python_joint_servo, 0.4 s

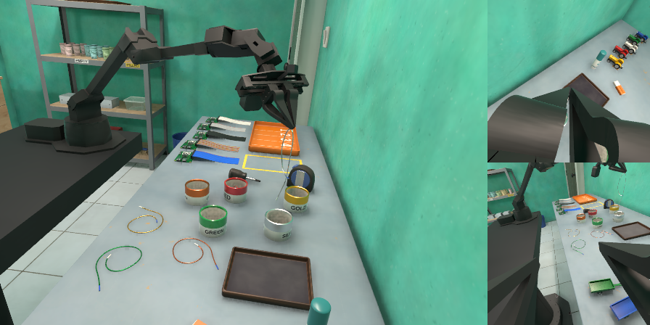R joints -2 -15 143 81 74 49, 307 -283 221, 14 95 -29, 99 -12 9, 66. L joints 20 46 33 30 62 139, 667 159 246, 43 -62 -66, -83 -56 -1, 2. Camera 624 -410 407, -6 91 -40, 99 10 7
right.servo_j([-0.026, -0.257, 2.491, 1.408, 1.294, 0.855])
right.gripper.move(0.066)
left.servo_j([0.343, 0.805, 0.578, 0.520, 1.076, 2.419])
left.gripper.move(0.002)

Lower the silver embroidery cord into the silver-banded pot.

left.gripper.move(0.001)
